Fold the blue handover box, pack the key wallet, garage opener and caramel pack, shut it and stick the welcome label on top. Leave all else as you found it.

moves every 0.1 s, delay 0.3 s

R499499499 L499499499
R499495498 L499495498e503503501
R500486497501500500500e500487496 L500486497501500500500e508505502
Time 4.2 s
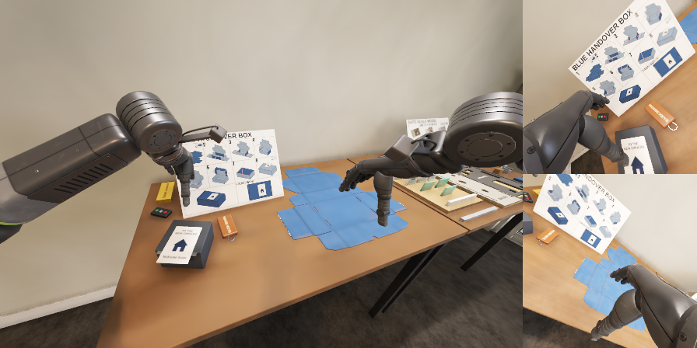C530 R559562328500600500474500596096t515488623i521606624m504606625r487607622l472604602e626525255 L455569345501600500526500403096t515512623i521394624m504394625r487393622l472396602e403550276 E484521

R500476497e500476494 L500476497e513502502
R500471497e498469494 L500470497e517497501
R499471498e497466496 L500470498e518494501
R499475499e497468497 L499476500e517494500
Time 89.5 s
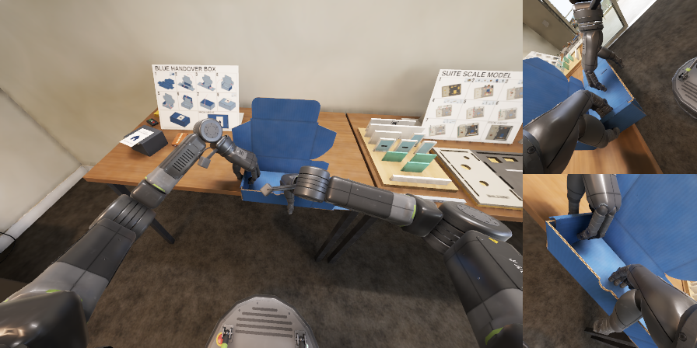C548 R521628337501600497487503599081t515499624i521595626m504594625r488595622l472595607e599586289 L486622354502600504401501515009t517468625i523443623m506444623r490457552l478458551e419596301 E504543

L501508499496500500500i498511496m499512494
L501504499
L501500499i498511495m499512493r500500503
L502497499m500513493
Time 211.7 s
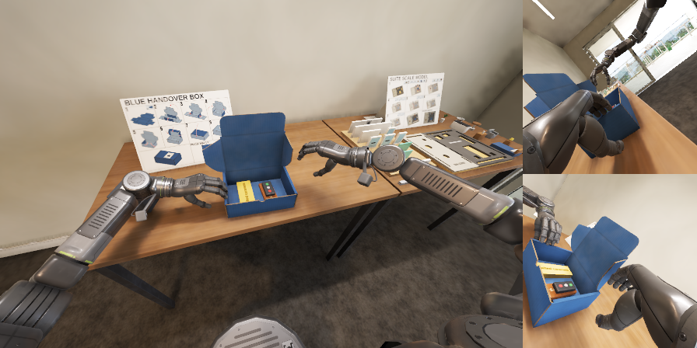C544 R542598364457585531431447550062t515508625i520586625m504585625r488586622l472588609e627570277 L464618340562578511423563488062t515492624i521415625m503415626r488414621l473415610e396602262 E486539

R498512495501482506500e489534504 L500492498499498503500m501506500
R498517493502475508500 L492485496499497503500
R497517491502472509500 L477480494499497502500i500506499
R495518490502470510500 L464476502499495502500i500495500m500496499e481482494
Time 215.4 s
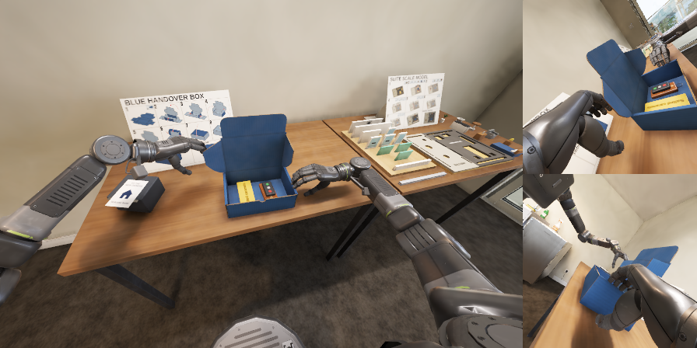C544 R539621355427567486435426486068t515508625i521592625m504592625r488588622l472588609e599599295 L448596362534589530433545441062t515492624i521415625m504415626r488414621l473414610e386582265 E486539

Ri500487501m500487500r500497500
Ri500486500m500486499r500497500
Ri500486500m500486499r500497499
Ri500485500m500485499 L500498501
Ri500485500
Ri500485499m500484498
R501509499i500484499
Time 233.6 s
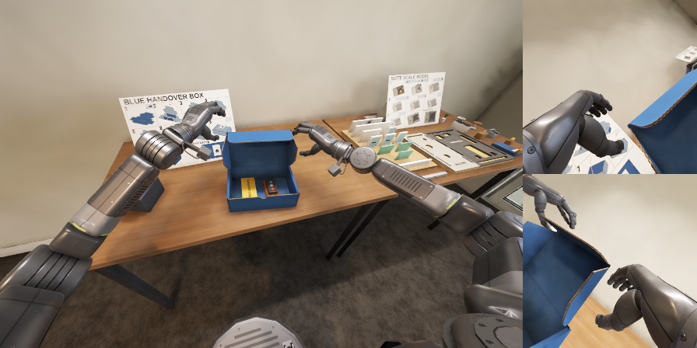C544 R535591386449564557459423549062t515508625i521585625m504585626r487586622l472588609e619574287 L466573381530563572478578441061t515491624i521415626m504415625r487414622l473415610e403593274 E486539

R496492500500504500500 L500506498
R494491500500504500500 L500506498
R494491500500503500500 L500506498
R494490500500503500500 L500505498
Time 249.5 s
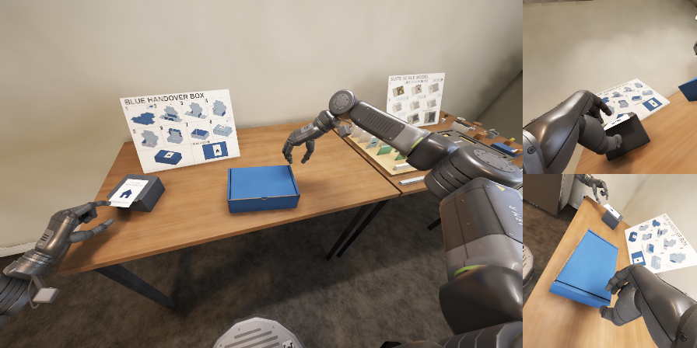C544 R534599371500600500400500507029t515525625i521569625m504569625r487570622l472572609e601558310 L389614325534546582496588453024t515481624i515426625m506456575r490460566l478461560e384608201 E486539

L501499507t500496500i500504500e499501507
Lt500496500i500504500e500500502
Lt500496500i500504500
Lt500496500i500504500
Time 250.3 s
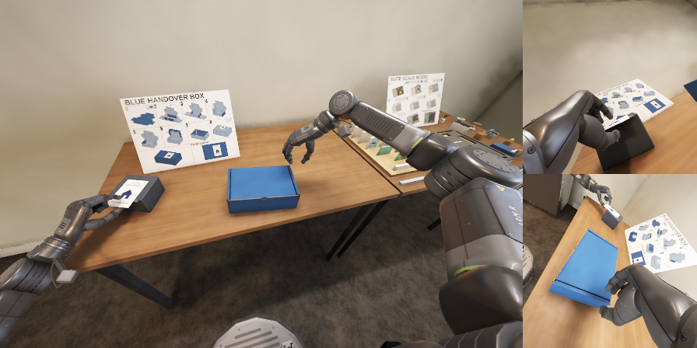C544 R534599372500600500400500507029t515525625i521569625m504569625r487570622l472572609e600558310 L390614332534545582496588453010t515471624i516436625m506456575r490460566l478461560e384609207 E486539

Lt499496500i500505500
Lt500496500i501505500
Lt500495500i501505500
Lt500495500i501505500
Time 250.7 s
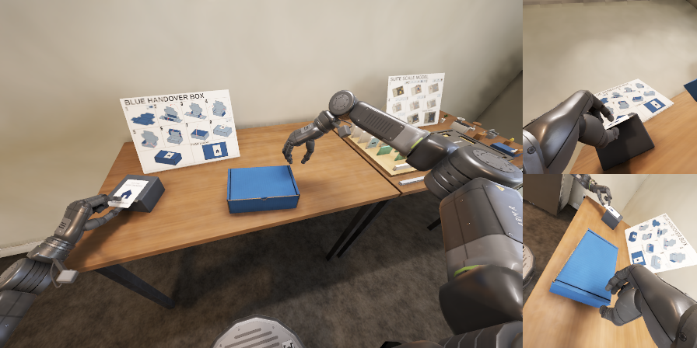C544 R534599371500600500400500507029t515525625i521569625m504569625r487570622l472572609e600558310 L390614332534545582496588453003t515467624i516441626m506456575r490460566l478461560e384609207 E486539

Lt500495500i500505500
Li500501500
Lt500496498i500505498m500500499l500500499
Lt501492496i502509496m500500497r500499498l501500498
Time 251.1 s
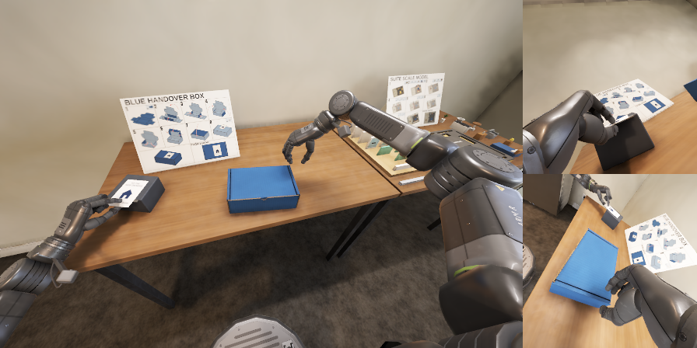C544 R534599372500600500400500507029t515525625i521569625m504569625r487570622l472572609e600558310 L390614332534545582496588453000t515462625i517446626m506456575r490460566l478461560e384609207 E486539

Lt501490496i502513495r500500497l501500497
L500494498m500500497r500500497
L500485496m500500497r500500497l501500497
L500475495m500500497r500500497
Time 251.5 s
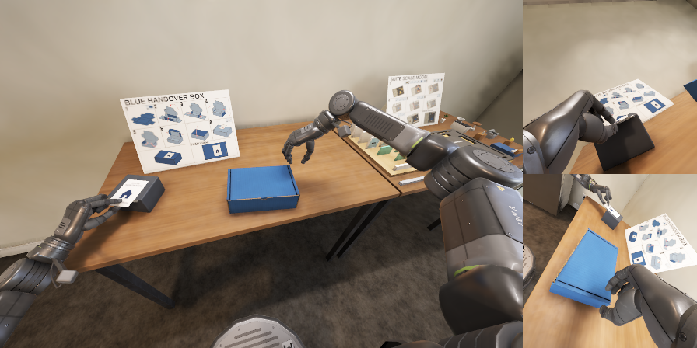C544 R534599371500600500400500507029t515525625i521569625m504569625r487570622l472572609e600558310 L390614332534545583496588453000t515460624i517447625m506456573r490460565l479461559e384609207 E486539

L500467492m500500497r500500497l501499498
L500461490t501491497m500500497r500500497l500500498
L501456490
L514459494501499500500i502510496m500500497r500499497l500500498
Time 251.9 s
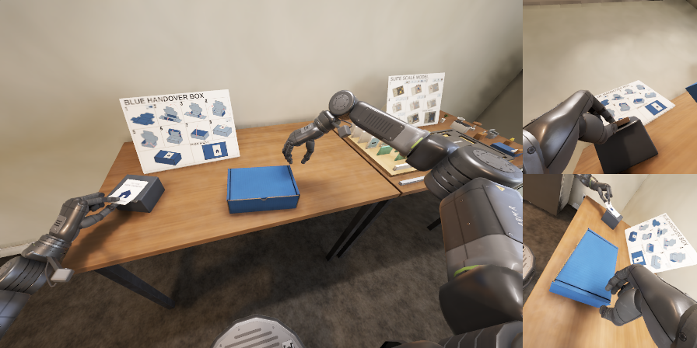C544 R534599371500600500400500507029t515525625i521569625m504569625r487570622l472572609e601558309 L390606331534546582496588453000t515459624i517449625m506456569r490460561l479461555e381604204 E486539

L535468501501498500500
L553481508500498500500m500500497l500499498
L562490513500497500500
L566495515500497500500m500499498r499499499l500499499
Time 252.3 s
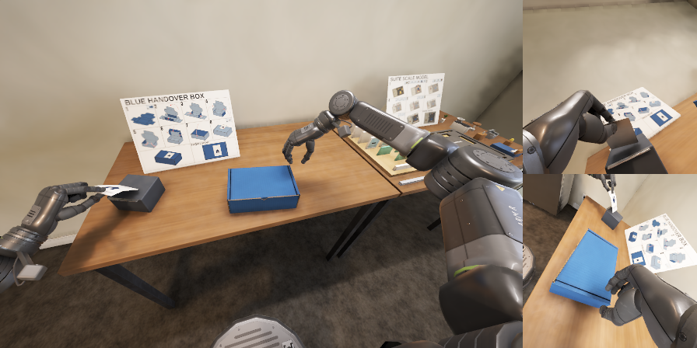C544 R534599372500600500400500507029t515525625i521569625m504569625r487570622l472572609e601558310 L393592329533545583496588453000t515459624i517449625m506456566r490460558l479461553e377597202 E486539

L568498516501497500500
L568498516501497500500
L568498516500497500500r500498499l500499499e523527544
L567497515500497500500e528526546
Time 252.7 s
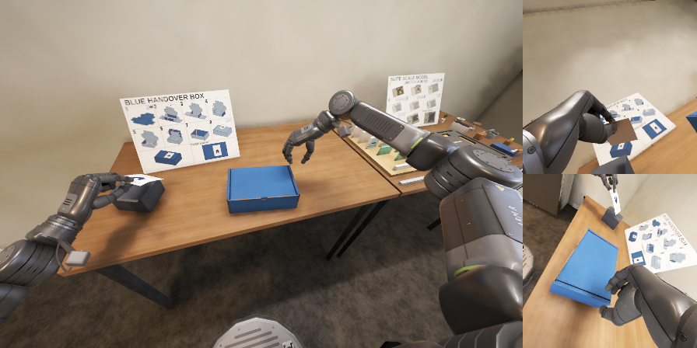C544 R534599371500600500400500507029t515525625i521569625m504569625r487570622l472572609e600558310 L421589335529545584498588453000t515459624i517449625m506455563r490458557l478459551e379603212 E486539

L566498515500497500500e536527546
L567498515500497500500e546529546
L568498515500497500500e554527545
L567498515500497500500e559523541
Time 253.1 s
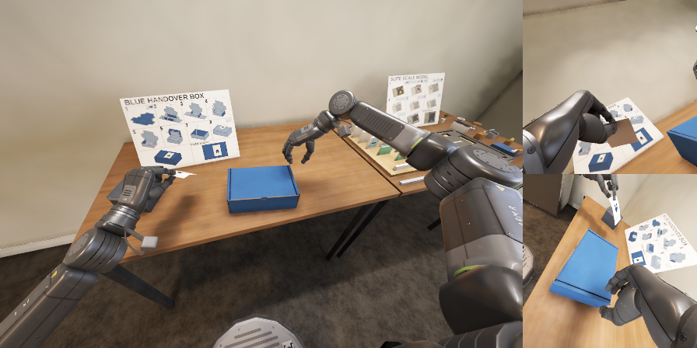C544 R534599371500600500400500507029t515525625i521569625m504569625r487570622l472572609e600558310 L444589341526545585500588453000t515459624i517449625m506455563r490457556l478458551e391615229 E486539

L566498515501497500500e563519536
L566498515501497500500e566514532
L566498515500497500500e567509528
L565498515500497500500e567503524
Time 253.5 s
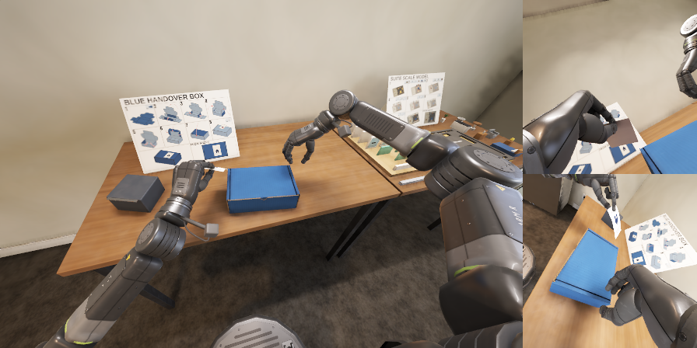C544 R534599371500600500400500507029t515525625i521569625m504569625r487570622l472572609e600558309 L474588348522545587503588453000t515459624i517449625m506455563r490457556l478458551e414624246 E486539

L565498515500497500500e556492529
L552498511500497500500t502490497e536486528
L527497505e515489518
L506499500
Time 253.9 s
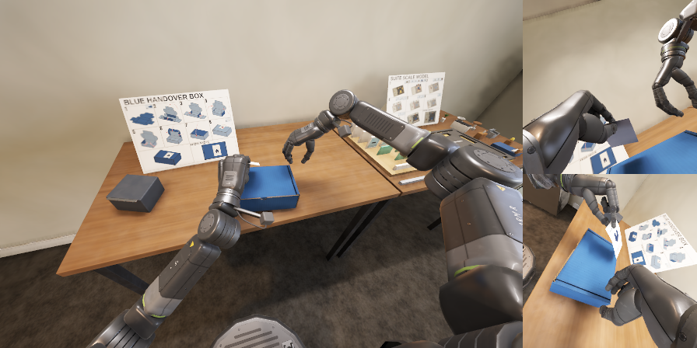C544 R534599371500600500400500507029t515525625i521569625m504569625r487570622l472572609e600558309 L497588354518545587504588453000t515459624i517449625m506455563r490457556l478458551e439625257 E486539

hold
hold
hold
hold
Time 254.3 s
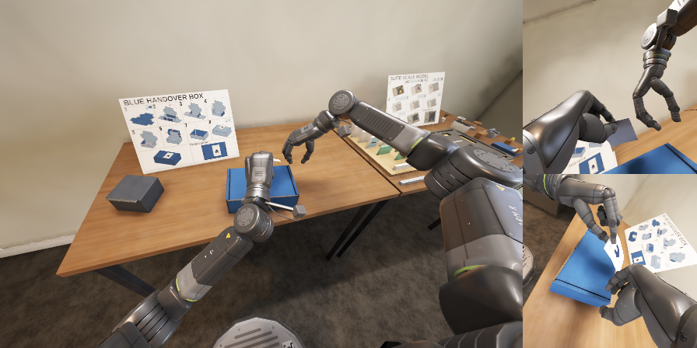C544 R533599371500600500400500507029t515525625i521569625m504569625r487570622l472572609e600558309 L507588357516545588505588453000t515459624i517448625m506455563r490457556l478458551e443623261 E486539

hold
L498499499
hold
hold
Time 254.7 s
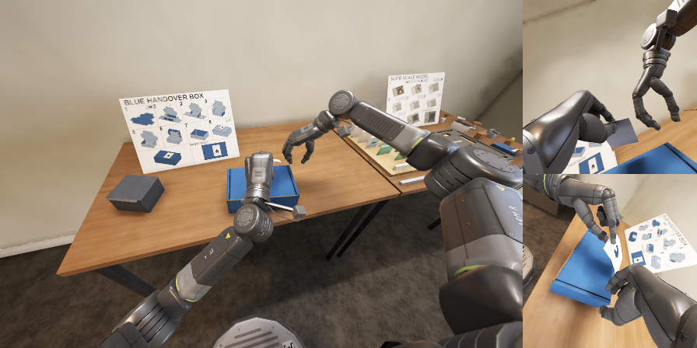C544 R533599371500600500400500507029t515525625i521569625m504569625r487570622l472572609e600558309 L507588357516545588505588453000t515459624i517448625m506455563r490457556l478458551e443623261 E486539

hold
L499507497501499497500e496501499
R497498498 L499515495501499495500e494502496
R486499496501499500500 L499520494501498494500e496505492
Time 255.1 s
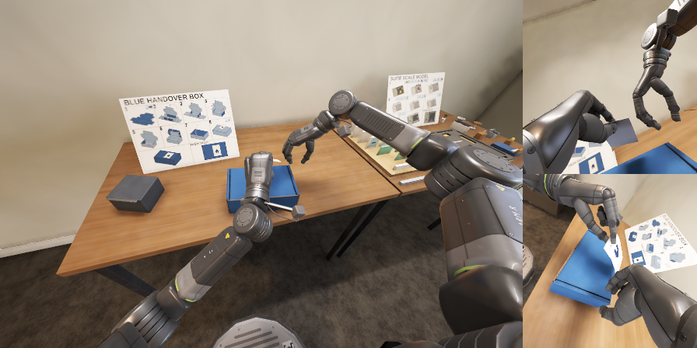C544 R533599371500600500400500507029t515525625i521569625m504569625r487570622l472572609e600558309 L507588357516545588505588453000t515459624i517448625m506455563r490457556l478458551e442623261 E486539

R473499494501498499500 L499520494501498493500e497505492
R465500493500497499500 L499520493501498494500e495503495
R464499493500497498500 L499519492e494503495
R465500493500497498500 L500519491e497505492
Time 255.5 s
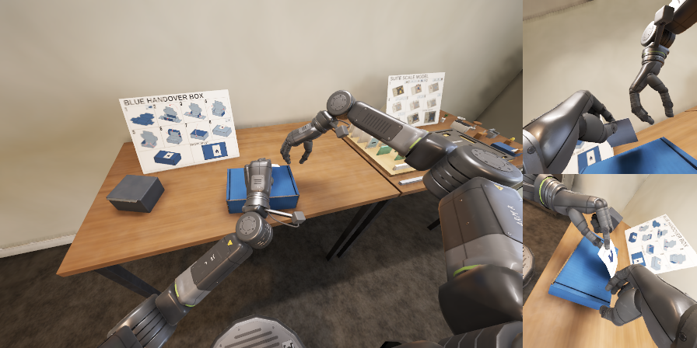C544 R529600370501600500400501505029t515525625i521569625m504569625r487570622l472572609e598558311 L507595355518543588513588454000t515459624i517448625m506455563r490457556l478458551e440625258 E486539

R465500492500496499500 L501519490500500499500e499506489
R465499492500496499500 L501518490e499506489
R467501493 L500517490
R478511495 L500512493
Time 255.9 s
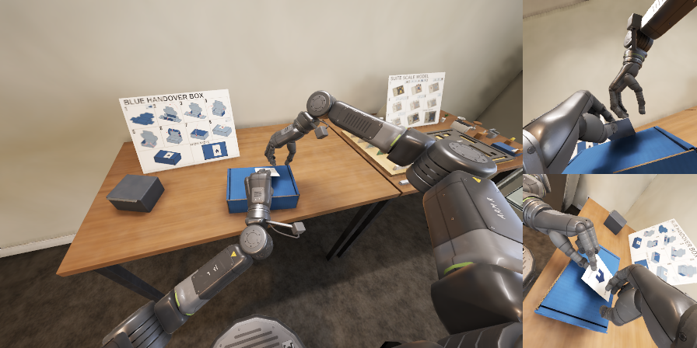C544 R515600368503600500400503501029t515525625i521569625m504569625r487570622l472572609e590558315 L507603352518542589516588455000t515459624i517448625m506455563r490457556l478458551e439626255 E486539

R490521497500499500500
R499525498e499509500
R500522499
R500518499 L499498499
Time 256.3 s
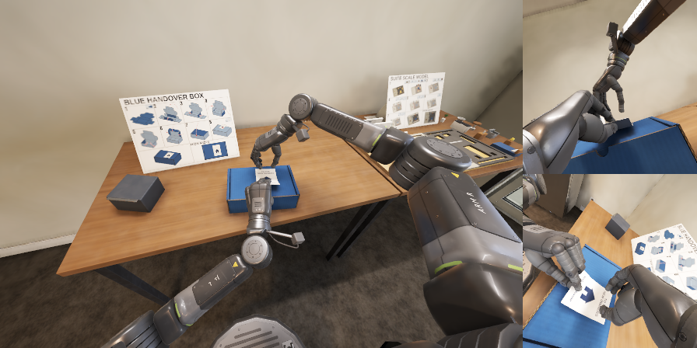C544 R506604366504600500400504498029t515525625i521569625m504570625r487570622l472572609e585559318 L508608350518542589517588455000t515459624i517448625m506455563r490457556l478458551e439628252 E486539

R499514499
R500510499 Lt503490496
Ri501502501
Ri501503502
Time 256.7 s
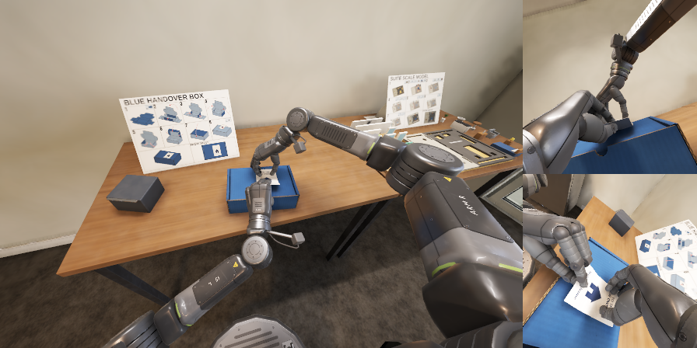C544 R506611367502600500400502498028t515525625i521567624m504568625r487570622l472572609e585562318 L508609350518542589517588455000t515459624i517448625m506455563r490457556l478458551e439628253 E486539

Ri501504502m499502501
Ri500505502
Ri500506502m499502501 Lt501495498i500505498
Rm500503501 Lt500500501i500501500
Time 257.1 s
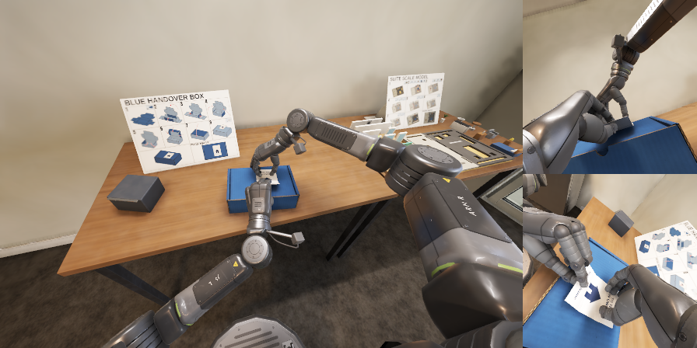C544 R506611367502600500400502498028t515524625i521566624m504568625r487570622l472572609e585563318 L508609350518542589517588455000t516459624i517448625m506455563r490457556l478458551e439628253 E486539

Ri500507502 Lt500501500i500499500
Ri500507502 Lt500501500i500498500
Ri500508502 Lt501501499i500497500
Lt502501499i500496500
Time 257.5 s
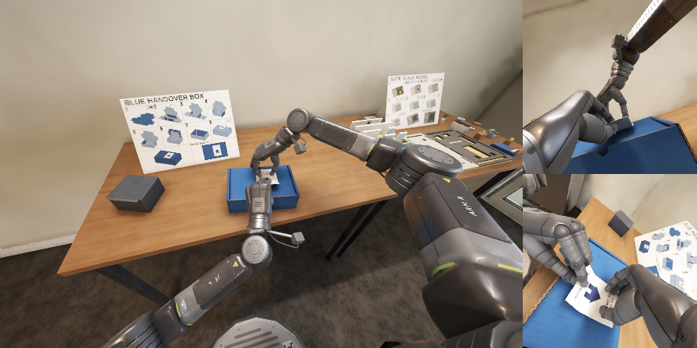C544 R506611367502600500400502498028t515525625i521567625m504569625r487570622l472572609e585563318 L508608350518542589517588455000t514461625i517448625m506455563r490457556l478458551e439628253 E486539

Ri500508502 Lt502507499i499490500m500501504r500502504l500501503
Ri500509502 Lt502509499i499490500r500501503
Lt502508499i498492500m500501508r500502507l501502506
Ri499510501 Lt503505499r500500504l501501503
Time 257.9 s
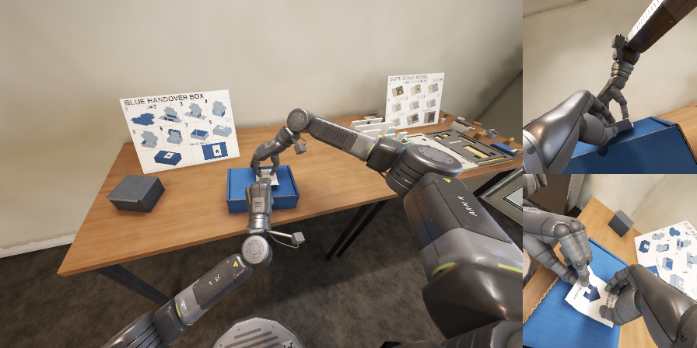C544 R506611367502600500400502498028t515525625i521567625m504569625r487570622l472572609e585563318 L508608350518542589517588455002t514466624i517444625m506455564r490457556l478459551e439628253 E486539

Lm500499504r500500504
Ri499510501 Lt503501500m500500502r500500502l500500502
Ri499510501 Lt502501501m500500502r500500502
Ri500510501 Lm500500502r500500502
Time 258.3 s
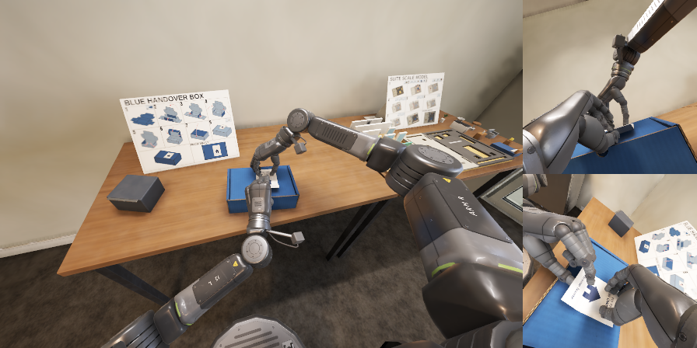C544 R506611367502600500400502498029t515525625i521568625m504570625r487570622l472572609e585563318 L507608350518542589517588455013t515474623i515435625m506456571r490458562l479460556e438628253 E486539

Lt502500501m500500502r500500502l500500502
Rm501501501 Lt502499501r500501501
L500500498r500501501
L500500494l501500501
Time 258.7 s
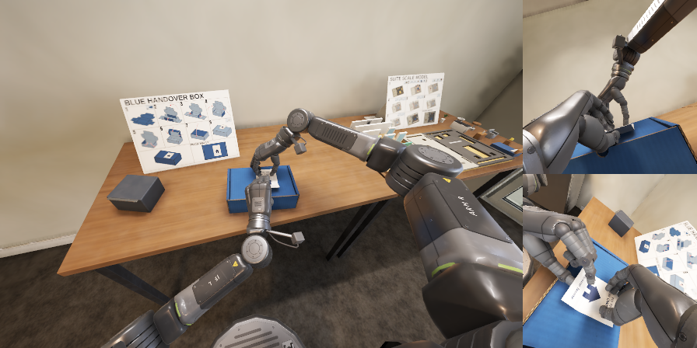C544 R506611367502600501400502498030t515525625i521569625m504570625r487570622l472572609e585563318 L508608350518542589517588455013t515474624i515435625m506456573r490459565l478461558e438628253 E486539

L500500491t502499500
Rm500501502 L501499488
L501498486t502499499
L501498486
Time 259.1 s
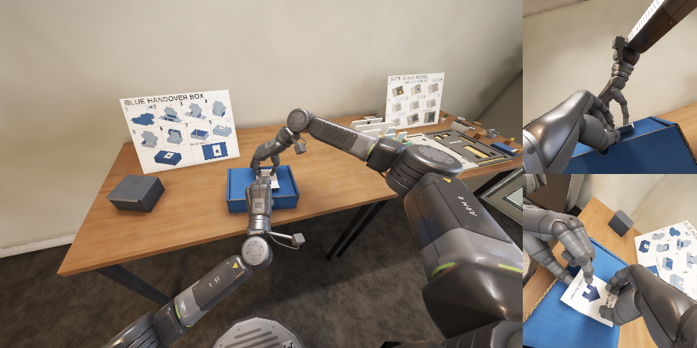C544 R506611367502600500400502498031t515524625i521571625m505569625r487570622l472572609e585563318 L508608349518542589517588455011t515472625i515435625m507457574r490460566l479461560e438628252 E486539

Ri500504501 L502498486
Rm499504501 L502499484
Ri499501501 L503498482
Ri499500501 L503497480
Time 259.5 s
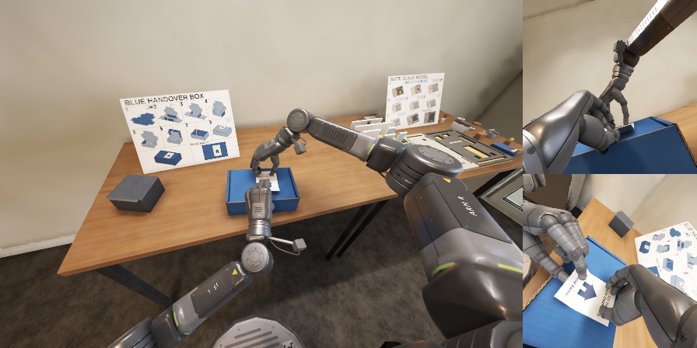C544 R506611366502600500400502497032t515524625i522575626m505567625r487570622l472572609e585563318 L508608345518542589517588455011t515472625i515435625m507457574r490460566l479461560e438629250 E486539

Ri498500501m499504502 L503497482e498503493
Ri498499501 Lt500499500
Ri499498500m500503501 L499500499t499499500
Ri499497500 Lt498499500
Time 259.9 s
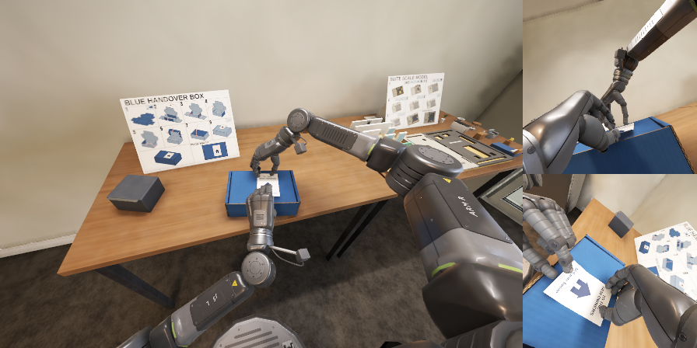C544 R506611367501600500400501497032t515524625i522574626m504570626r487570622l472572609e585563318 L509608338518542589517588455010t517471624i515435625m507457574r490460566l479461560e438631246 E486539

Lt499500500
Ri499497500
Ri499496499
L499500502
Ri499495499 L498501503
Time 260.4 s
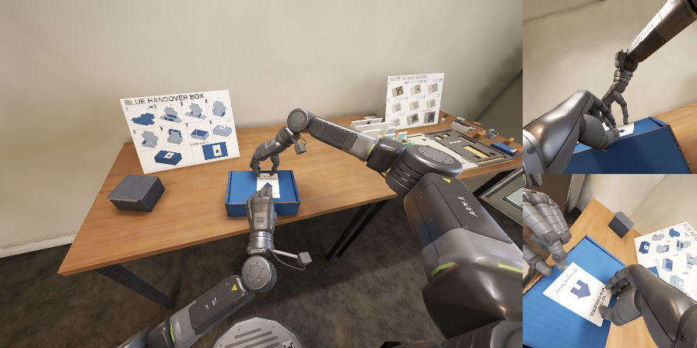C544 R506611367501600500400501497032t515524625i521572626m504570626r487570622l472572609e585563318 L509608338518542589517588455009t515471624i515435625m507457574r490460566l479461560e438631246 E486539

Ri499495499
Ri499495499 L499500501
Ri499494499
Rm500503501
L499499499
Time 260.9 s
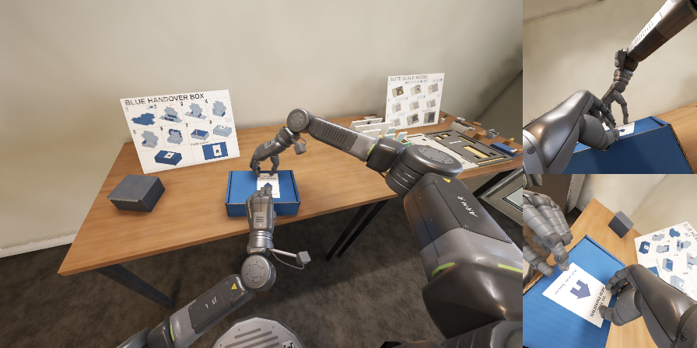C544 R505611367501600500400501498030t515524625i520570625m504569625r487570622l472572609e585563318 L509608338518542589517588455009t515471624i515435625m507457574r490460566l479461560e438631247 E486539

L497492491500504500500
Ri500495500 L491485482499507501500
L474483482495511504500e456493497
R503509499 L456485489491512508500e435481504
R503509493500502497500i500495499 L444486495489514511500e419467509
R504509486500503497500 L442487497489514512500e415453508
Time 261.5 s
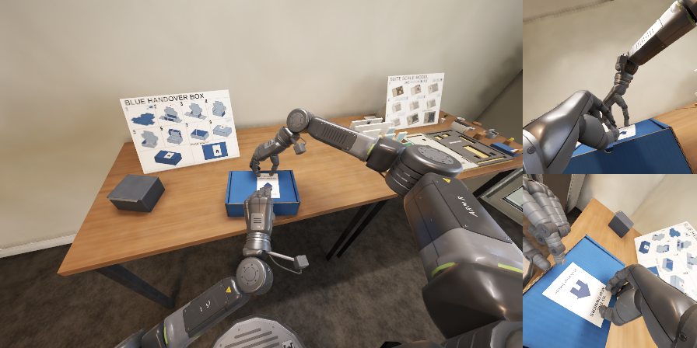C544 R505611367501600500400501498030t515524625i521570625m504570625r487570622l472572609e585563318 L507604333523543587513588453009t515471624i515435625m507457574r490460566l479461560e429630245 E486539

R506509480499503497500 L442487496488514512500e415440503
R506508477499503498500m501502502 L443487496488514512500e420429496
R505508476499503498500t502499500i501501500 L442488496488514512500e426420487
R504507478499503498500i501503501 L443489496488513511500
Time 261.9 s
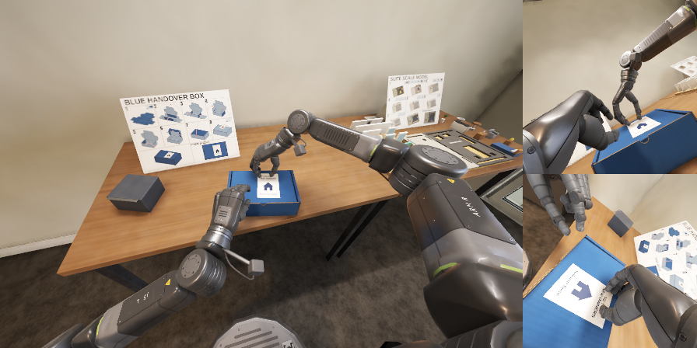C544 R506611364502600501400502501028t514525624i520565625m504570625r487570622l472572609e589562316 L486600330531559575491580441010t515471624i515435625m507457574r490460566l479461560e397613247 E486539

R504507485i501504501 L447489496488512510500
Ri500505501m500503503 L450490497489511510500
L462492498492508507500
R502507496i500505501 L480494499
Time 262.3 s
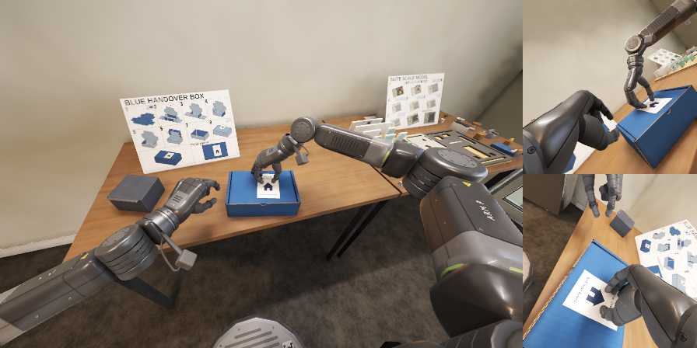C544 R507611357503600501400503505028t515524624i521565625m504569625r487570622l472572609e594562314 L464596328532574559467567433010t515471624i515435625m507457574r490460566l479461560e372582240 E486539

L496498499
Ri500504501 L501500500
Rm501504502
hold
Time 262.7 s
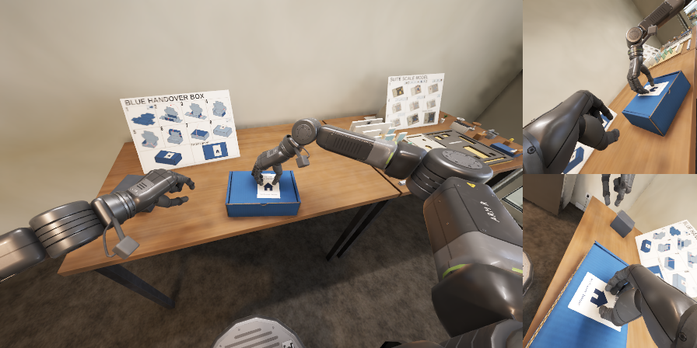C544 R507611356502600501400502505029t515524624i521568625m504568625r487570622l472572609e594562313 L451593327531581549456558432010t515471624i515435625m507457574r490460566l479461560e367568235 E486539

Rm501504502
Ri501504501 L501499499
L502499498
Rm500504502
hold
Rm500505502
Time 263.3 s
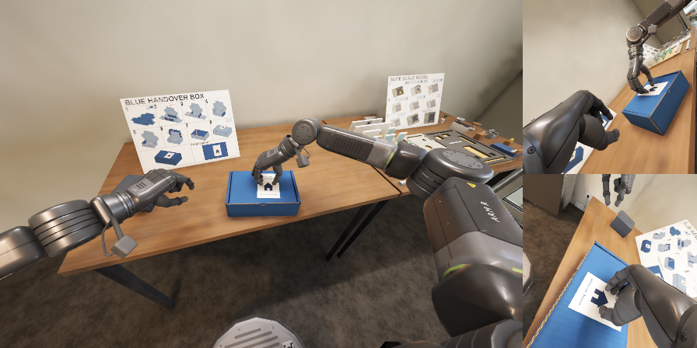C544 R507611356502600501400502505030t515524624i521569625m504569625r487570622l472572609e594562313 L451593327531582549456558431010t515471624i515435625m507457574r490460566l479461560e367568235 E486539

hold
Rt500498500i501506500m500507502r500502500l500502500 Lt500504500i500497500
R502507490t500493500i501513500m500514502r500508500l500508500 Lt500509500i500491500
R503507483t500487500i500520499m500519501r500512500l500513500 Lt500514500i500486500
R503507477t500487500i500522499m501522501r500513500l501510500 Lt500517500i500483500
R503507476i500517499m501522500 Lt500516500i500485500
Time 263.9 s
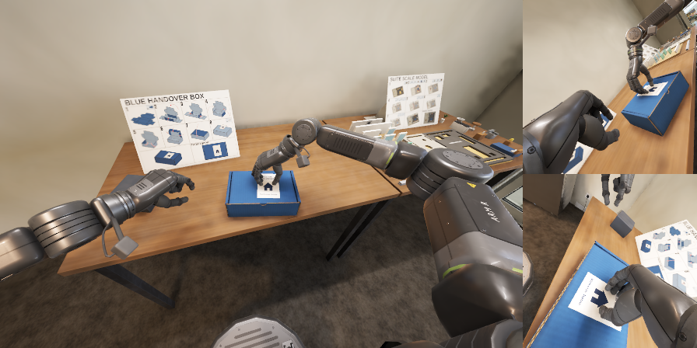C544 R508611356502600501400502505032t515523624i521570625m504570625r487571622l472573609e595562313 L451593327531582549456558431012t515472624i515434625m506457574r490460566l479461560e367569235 E486539

R502506476i500503500m501518500l500504500 Li500490500
R503505478i500493501m501514501
R503493483i499491501m501507501e507493496
R507479489499501499500m502502502e507488496
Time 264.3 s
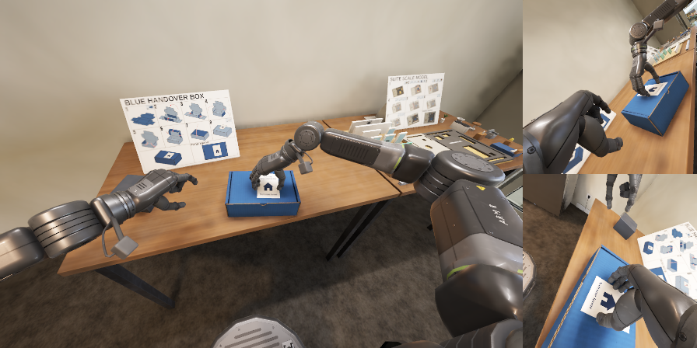C544 R508612347502600501400502506068t515510624i522594624m503591624r487585622l473585610e599562311 L451593327531582549456558431043t515493624i515414625m506457574r490460566l479461560e367569235 E486539

R524471493500505503500i500497500m501494501e525488482
R545472493501510507500m500489500e544492463
R560477492502514510500m499489500e554495447
R564480491503515510500
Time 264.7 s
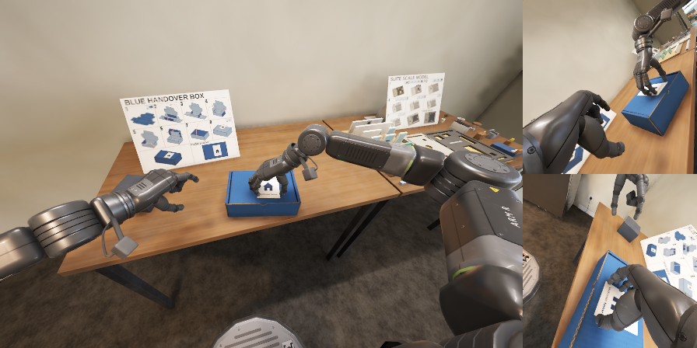C544 R512605342502600501400502508067t515509624i521585625m505596626r487585622l472588610e605558306 L452593327531582549456558431045t515495624i515412625m506457574r490460566l479461560e367568234 E486539

R564482491503516510500
R564482491502516510500m500498500
R564482491502515510500
R560482491502514510500
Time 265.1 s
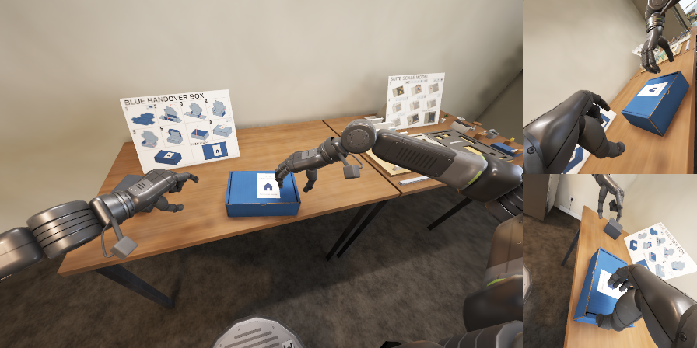C544 R533598340490599505404489525061t515509624i521585625m504586626r487585622l472588610e624556284 L451593327531582549456558431045t515495624i515412625m506457574r490460566l479461560e367568235 E486539

R540488494502510506500
R517494497
hold
R498500501499500500500
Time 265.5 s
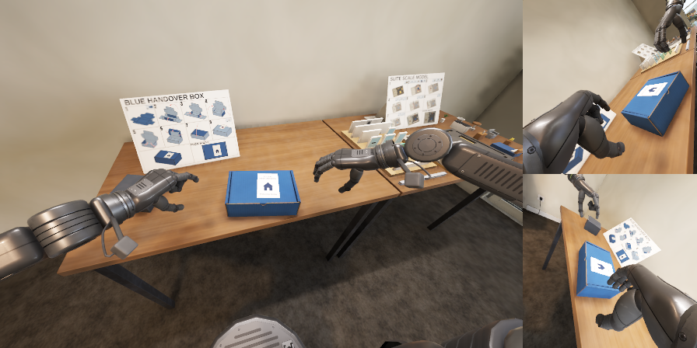C544 R557591337478597512414475544060t515509624i521585625m504584626r487585622l472587610e634553259 L451593327531582549456558431045t515495624i515412625m506457574r490460566l479461560e367568235 E486539

hold
hold
hold
hold
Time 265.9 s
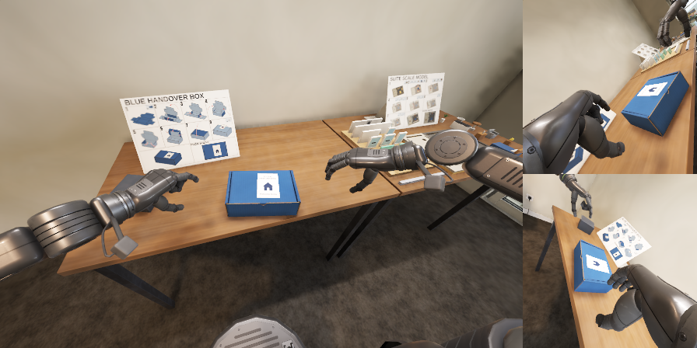C544 R559590336477597512415474545060t515509624i521585625m504584626r487585622l472587610e634553258 L451593327531582549456558431045t515495624i515412625m506457574r490460566l479461560e367568235 E486539

L498499500
hold
hold
hold
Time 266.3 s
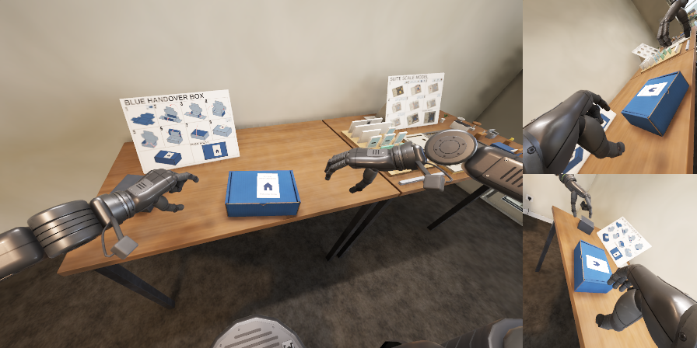C544 R559590337477597512415474545060t515509624i521585625m504584626r487585622l472587610e634553258 L451593327531582549456558431045t515495624i515412625m506457574r490460566l479461560e367568235 E486539

R480504501498508499500
R461508502496517498500
R449509502495521498500
R449508503495522498500
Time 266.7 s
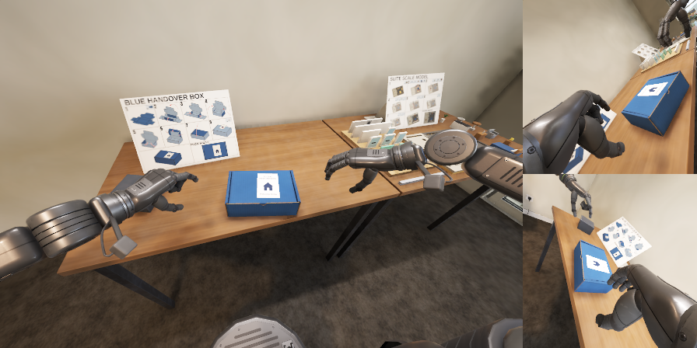C544 R557591337478597512416475548060t515509624i521585625m504584626r487585622l472587610e634553259 L451593327531582549456558431045t515495624i515412625m506457574r490460566l479461560e366568235 E486539

R449508503495523498500
R445509503494525498500e470508563
R443509503494526498500e456507571
R440510504495527498500e442507575
